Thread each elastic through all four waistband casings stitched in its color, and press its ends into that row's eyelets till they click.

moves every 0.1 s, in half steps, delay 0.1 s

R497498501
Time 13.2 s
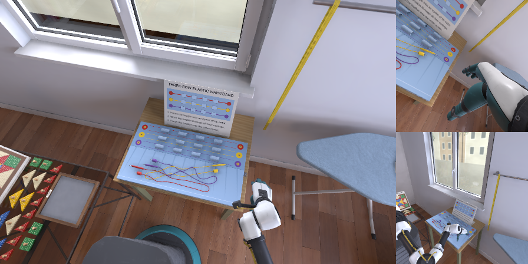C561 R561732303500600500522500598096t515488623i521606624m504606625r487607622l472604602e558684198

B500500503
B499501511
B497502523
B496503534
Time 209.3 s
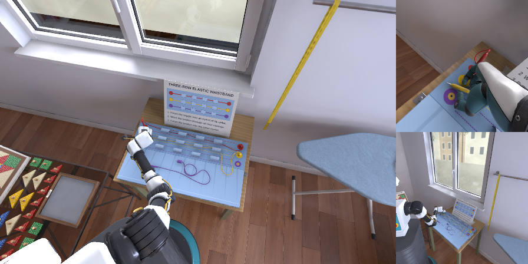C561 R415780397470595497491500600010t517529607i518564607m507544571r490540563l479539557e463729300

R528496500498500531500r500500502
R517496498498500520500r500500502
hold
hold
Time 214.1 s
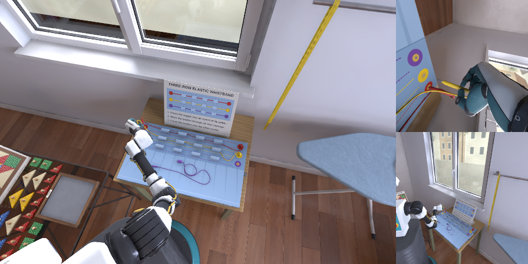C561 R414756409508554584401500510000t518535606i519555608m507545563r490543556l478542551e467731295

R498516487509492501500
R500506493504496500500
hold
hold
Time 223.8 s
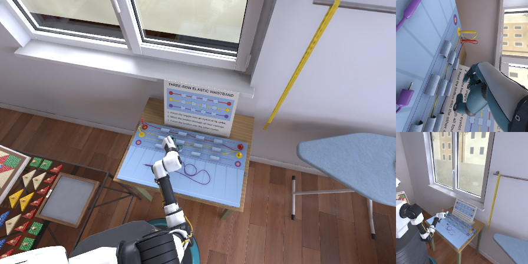C561 R472760380543567561419500558018t517524606i517570608m506544574r490540566l478539559e483737262

hold
B500500500
Rt500499502i499501503
Rt501493510i498509512
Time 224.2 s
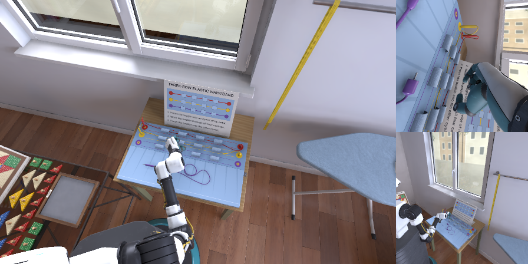C561 R475760380545567560420500560018t517524607i517570608m506544574r490540566l478539559e483737261

Rt502480517i498523517
Rt499471514i499530511
Rt500472506i501523503
Rt498483500i501512499
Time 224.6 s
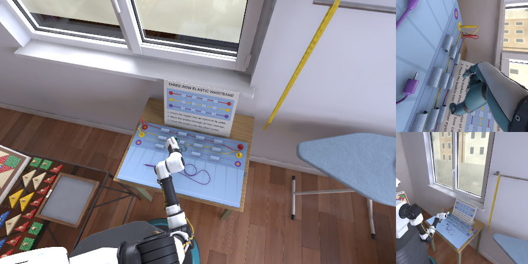C561 R475760380545567560420500560063t517495625i515602624m506544574r490540566l478539559e483737261

Rt498493498
Rt498498499
hold
Rt500510501i500495501
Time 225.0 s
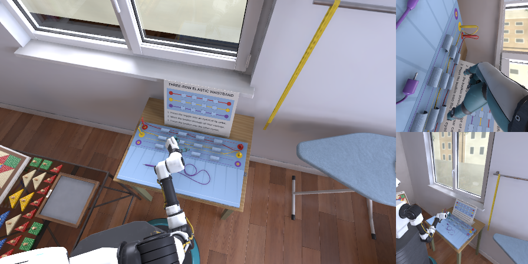C561 R475760380545567560420500560071t515488623i515605624m506544574r490540566l478539559e483737261

R499498497498502503500t500518501i500488501
R499498495498504508500i500488501
R500496493496508514500t500514500i500491499
R501498491493510519500t500515500i500491499
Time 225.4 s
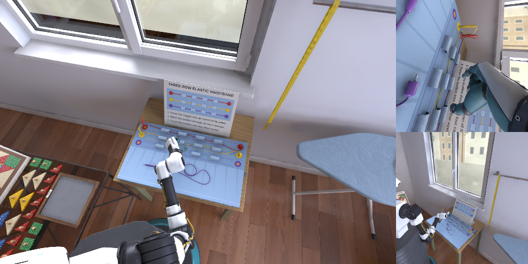C561 R475760379543569558421497562048t516505624i515591626m506544574r490540566l478539559e484737260

R499500490493514524500t500515501i500489500
R500500488491516527500t500512500i500487500
R501500487491516532500t500509500i500488500
R503500488491516532500t500506500i500488500
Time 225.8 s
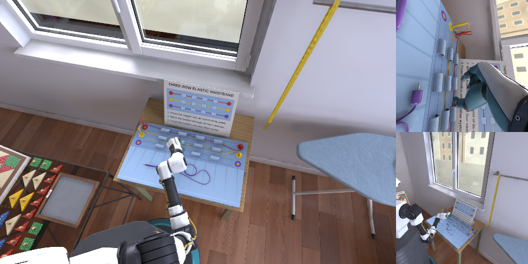C561 R475761377534580549430487570024t515522624i515577625m506544574r490540566l478539559e486737260

R503502488489518531500t500501500i500495500
R503502488489518531500t500502500i500495500
R503502488490516529500t500505499i500494499m500500499r500500499
R505502487489516531500t500501500i500498500m500500501r501500500
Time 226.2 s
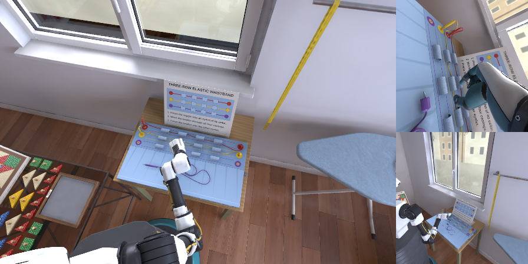C561 R475763373518591538446477581014t515527624i516568625m506544574r490540566l478539559e493736259

R505500487491516532500t500508498i500492498m500500499r500500499l501500499
R504502486491518532500t499498500i499501500m500500501r500500501l501500500
R503502488490518529500
R503502488489516531500t500496501
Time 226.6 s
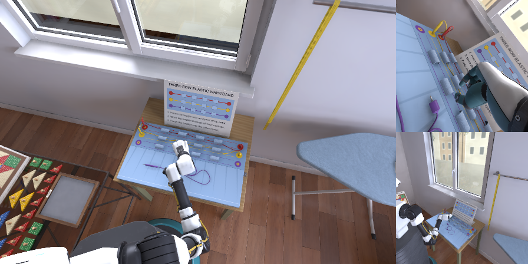C561 R476764371503595531460473588010t515529624i515565625m506543574r490540566l479539559e498734258

R503500488489516531500
R503500488490518529500
R503502488489518531500
R503504488489516531500
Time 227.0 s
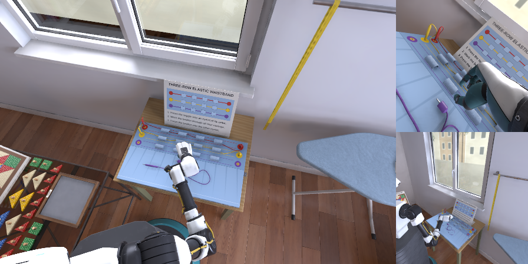C561 R476765368482596523481473594014t515526624i515567625m506544575r490540567l479539559e506732255

R503502488489516531500
R504504486487518530500
R503504488487518530500
R502506485489516531500
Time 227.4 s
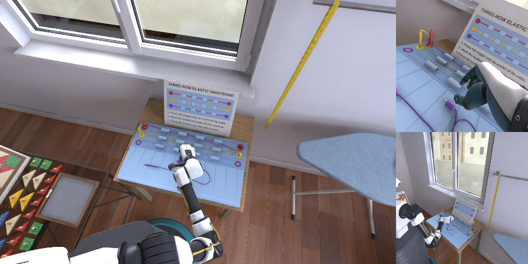C561 R476766365465592519497478598014t515526624i515567625m506544575r490540567l479539559e510730254

R502506485490516529500
R504506486488518528500
R504506486487518530500
R501506487489516531500
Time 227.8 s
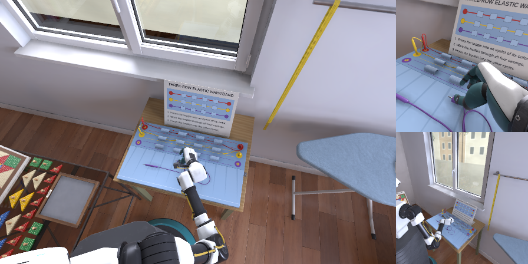C561 R476767362448583517513488598014t515526624i515567625m506544575r490540567l479539559e515728251

R501506487489514526500
R502504489492512521500
R500502493494508515500
R500500496497506510500
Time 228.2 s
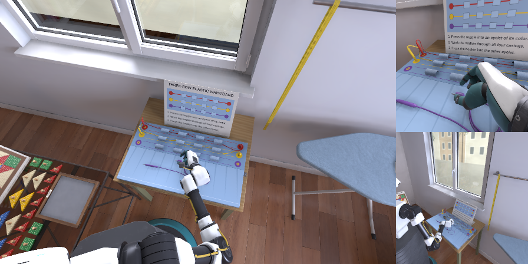C561 R477769359434573518525499597014t515526624i515567625m506544575r490540567l479539559e518726248

R499498497
hold
hold
R498510499
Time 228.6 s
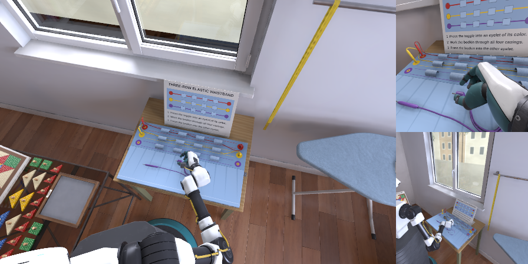C561 R477769359433572519526500596014t515526624i515567625m506544575r490540567l479539559e519726248

R498524499500502500500
R498530499
R498526499500502500500t500505500i500496500
R498520499
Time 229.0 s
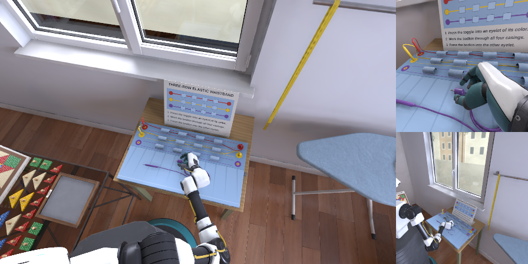C561 R477774359433572519527500596014t515527624i515567625m506544575r490540567l479539559e516728247

R498514499t500505500
R498508499t500504500i501496500
R498504499t499504500i500496500
R498502499t499500500i499500500
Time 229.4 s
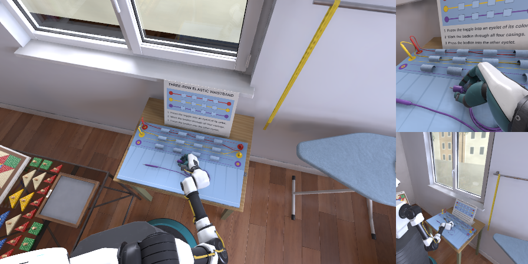C561 R477776359433572520528500596006t517532625i516563625m506543575r490540567l479539559e514729247

Rt499510497i501491497m500500498r500500498l500500499
Rt500520492i503481492m500500497r500500497l500500498
Rt502527488i505474488m500500497r500500497l501500497
R498496499i505475489m500500497r500500497
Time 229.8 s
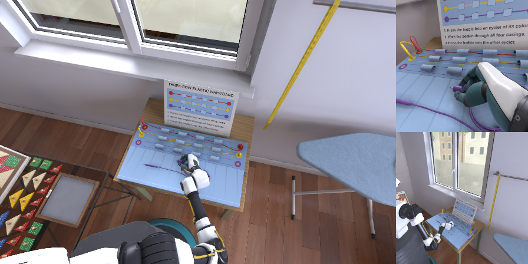C561 R477777359433572520528500596003t517534624i516561625m506544572r490540564l479539557e514729247

R498484499m500500497r500500497l501501497
R498468499t501522491i504478491m500500497r500500497
R498456499t500514495i503486495m500500497r500500497l500500498
R498442499t499510497i502489497m500500497r500500497l500500498
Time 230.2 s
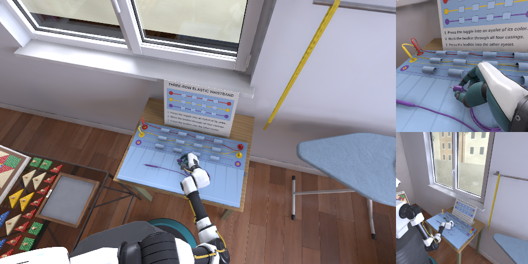C561 R477772359433572519528500596003t517534624i516561625m506544569r490540561l479540555e516728247

R498434499m500500497l500500498
R497438501t500511497m500500497r500501497l500501498
R497450501m500500497
R497470501l500501499
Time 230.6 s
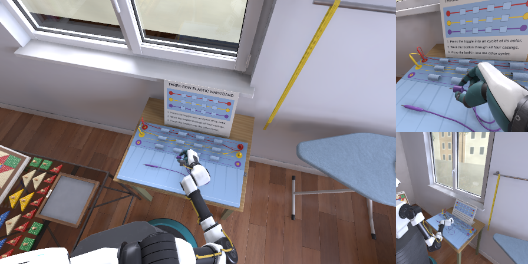C561 R477759359433572519528500596004t515533624i516561625m506544565r490541557l479540552e524723248

Rm500501498r499501499l500501499
Rt502512496
Rr499502499
R498496499
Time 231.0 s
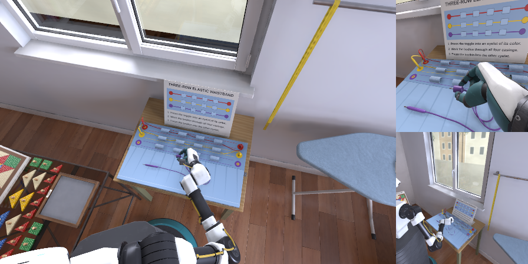C561 R477758359433572519528500596005t516533624i516561625m506545563r490542556l478541551e524722248

R504494498499500495500
R510490499497500489500
R521482500496500484500
R532474500493500475500
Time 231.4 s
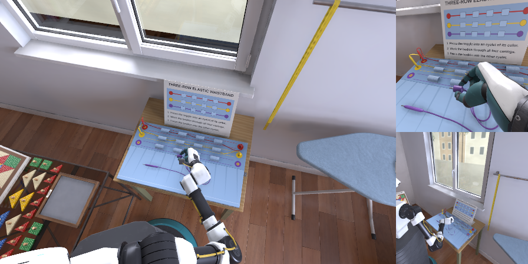C561 R479757359437575518528500596005t516533624i516561625m506545563r490543556l478541551e526722248

R542470499490500469500
R548466500490502464500t502513496i502488496
R553462500491502463500t501511496i501489496
R553462500491502463500t502514495i502486495
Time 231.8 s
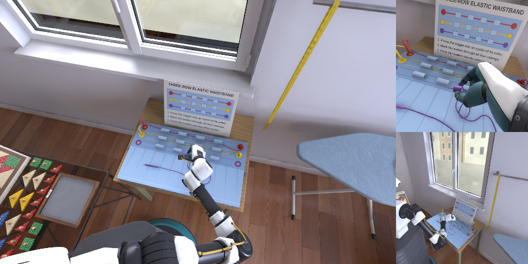C561 R489751359456589513528499596005t516534624i516561625m506545563r490543556l478541551e534714253

R551464499491502463500t501513496i501488496
R553464500490504462500t501516495i502485495
R553462500490504462500t502519494i503483494
R556462500490502462500t502521492i503480492
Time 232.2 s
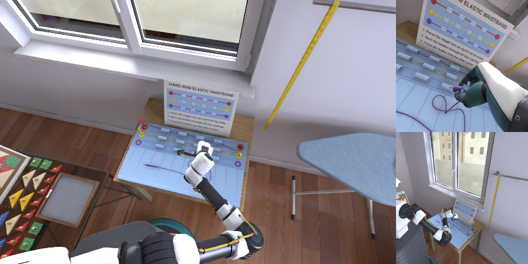C561 R504743358486599507530498595004t517534624i515561625m507545563r490543556l478541551e543702261

R559470497492502461500t502519493i503481493
R562484497491500463500t502516494i503484494
R566502494490500462500t501517494i503482493
R571520493490498462500t501510497i502489497
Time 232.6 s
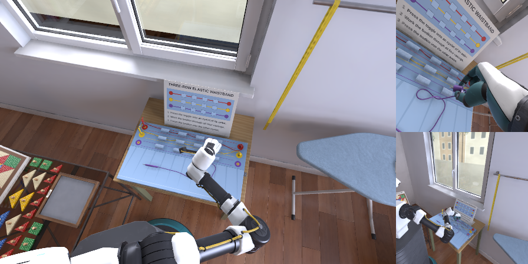C561 R519740357514599500530496595004t517534624i515561625m507545563r490543556l478541551e545697263

R578538489489496463500t501512496i502488496
R584550486489496463500t501515495i503485495
R582558485489496463500t501518494i503482493
R581562487490494462500t501520492i503479491
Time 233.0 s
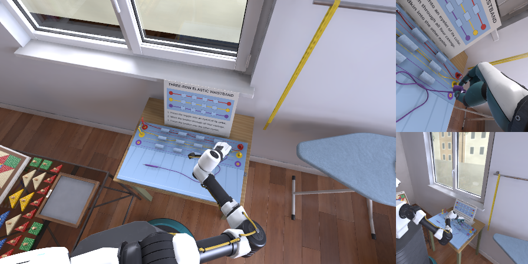C561 R538750355540591493526496596004t517534624i516561625m507545563r490543556l478541551e542704259

R576562496490494462500t502523491i504477490
R568562502489494463500t503526489i505475489
R548556509490492469500
R529548514493492473500i498474487
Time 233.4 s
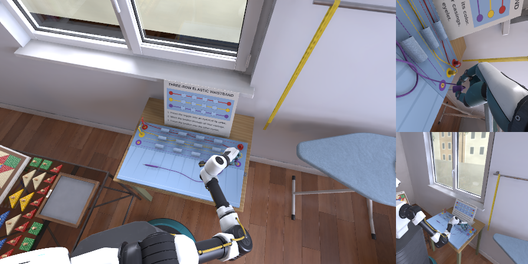C561 R554763354563577488521499598003t515534624i516561625m507545563r490543556l478541551e531716258

R514536515496494479500t504527489i504474489
R503522511496496486500
R499508506t502524490i504477490
Rt501516495i503484495
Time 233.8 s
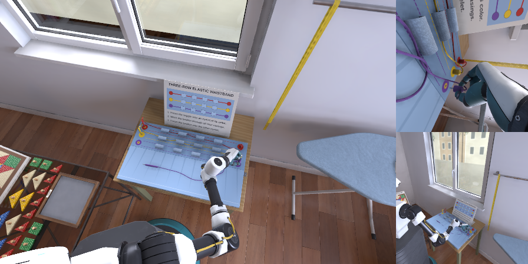C561 R556769357571570487518500598003t516534624i516561625m507545563r490543556l478541551e524721260

Rt501513496i502487496
hold
hold
R497502498509500501500
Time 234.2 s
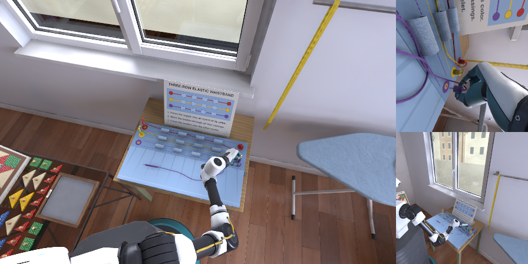C561 R556769357571570487518500598004t516534624i516561625m507545563r490543556l478541551e524722260

R495506497516500500500
R495508497512500500500
R497506498
R497504501
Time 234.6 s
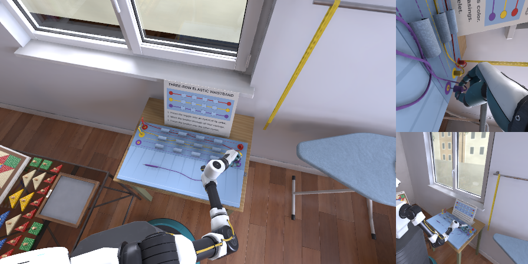C561 R556771357571570493518492598004t516534624i516561625m507545563r490543556l478541551e523722258

R497502501
R498502499
R499504497503500499500
R499504497
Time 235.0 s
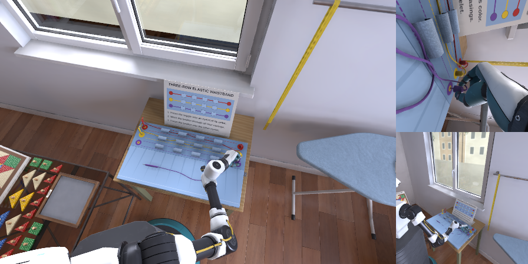C561 R556772357571570493518492598004t515534624i516561625m507545563r490543556l478541551e523723258

R499504497503500499500
R499504497t502516495i503484495
Rt502519493i503481493
Rt503522492i504478491
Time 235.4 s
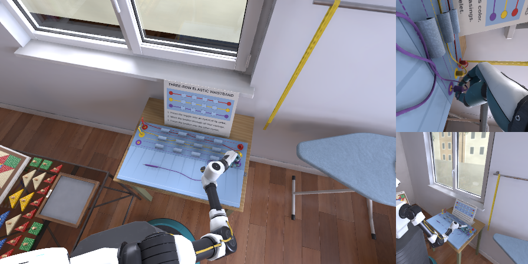C561 R556773357571570495517490598004t515534624i516561626m507545563r490543556l478541551e522723257

Rt503524491i504475490
Rt505527488i505472487
R499506497502500501500
R499510495t505526489i503471487
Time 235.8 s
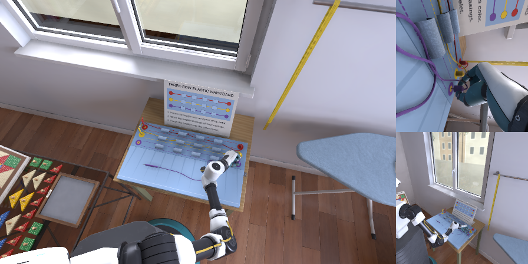C561 R556773357571570495517490598003t514535624i516561626m507545563r490543556l478541551e522723257

R500510493i505472487
R500508496
R500506496
R499502497
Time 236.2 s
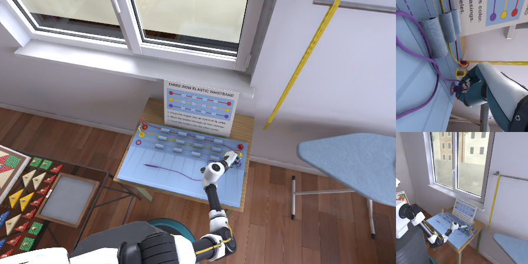C561 R556774357571570496517489598003t514535624i517561626m507545563r490543556l478541551e522724257

hold
hold
R499500497500502500500t503514496i501485495
R498500499t500501500i499500500
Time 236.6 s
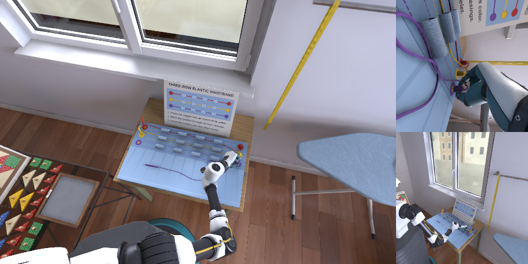C561 R556774357571570496517488598003t515535624i517561626m507545563r490543556l478541551e522724257

R498498499t500498500i500502500
R498498499499502502500t500497500i501504500
R500494500503510511500t501493500i501505500m500500502r500499502l500499501
R502488501505518519500t501493500i499505500m500499507r501497503l501497503
